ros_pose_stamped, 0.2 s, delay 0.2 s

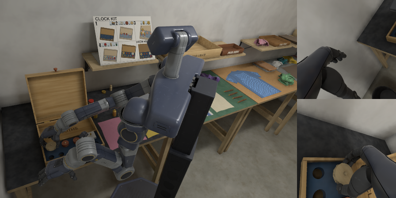R 546 188 57, 0 -1 -100, 95 30 0, 49, tips 14 13 124, 24 77 125, 6 78 125, -10 43 56, -22 42 50. L 309 382 194, 0 -1 -100, -91 -42 0, 96, tips 15 12 123, 21 -106 124, 4 -106 125, -13 -107 122, -28 -104 102. Base. Camera -90 742 996, 21 -78 -59, -92 -36 15
right_pose: {position: {x: 0.5455, y: 0.1878, z: 0.0575}, orientation: {x: 0.590, y: 0.807, z: -0.003, w: 0.001}}
right_gripper: {position: 0.0495}
right_thumb: {thumb_x: 0.0145, thumb_y: 0.0129, thumb_z: 0.1243}
right_index: {index_x: 0.0238, index_y: 0.0770, index_z: 0.1255}
right_middle: {middle_x: 0.0064, middle_y: 0.0778, middle_z: 0.1254}
right_ring: {ring_x: -0.0100, ring_y: 0.0432, ring_z: 0.0560}
right_little: {little_x: -0.0220, little_y: 0.0419, little_z: 0.0504}
left_pose: {position: {x: 0.3089, y: 0.3823, z: 0.1942}, orientation: {x: 0.843, y: -0.538, z: 0.003, w: 0.001}}
left_gripper: {position: 0.0960}
left_thumb: {thumb_x: 0.0150, thumb_y: 0.0120, thumb_z: 0.1231}
left_index: {index_x: 0.0211, index_y: -0.1057, index_z: 0.1242}
left_middle: {middle_x: 0.0040, middle_y: -0.1062, middle_z: 0.1253}
left_ring: {ring_x: -0.0125, ring_y: -0.1069, ring_z: 0.1215}
left_little: {little_x: -0.0281, little_y: -0.1044, little_z: 0.1022}
base: {forward: 0.0000, left: 0.0000, turn_left: 0.000}

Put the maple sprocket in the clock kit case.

right_pose: {position: {x: 0.5463, y: 0.1877, z: 0.0500}, orientation: {x: 0.591, y: 0.807, z: -0.003, w: 0.001}}
right_gripper: {position: 0.0345}
right_thumb: {thumb_x: 0.0165, thumb_y: 0.0279, thumb_z: 0.1222}
right_index: {index_x: 0.0229, index_y: 0.0691, index_z: 0.1245}
right_middle: {middle_x: 0.0063, middle_y: 0.0705, middle_z: 0.1240}
right_ring: {ring_x: -0.0101, ring_y: 0.0434, ring_z: 0.0559}
right_little: {little_x: -0.0213, little_y: 0.0411, little_z: 0.0510}
left_pose: {position: {x: 0.3089, y: 0.3822, z: 0.1943}, orientation: {x: 0.843, y: -0.538, z: 0.003, w: 0.001}}
